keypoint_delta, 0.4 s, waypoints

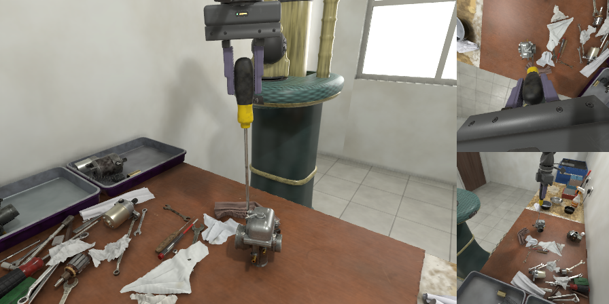R 24 85 457, 2 100 -1, -100 2 8, 33. Camera 437, -1 41 91, 100 3 0

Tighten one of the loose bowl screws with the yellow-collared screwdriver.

R497499498476501537525499463
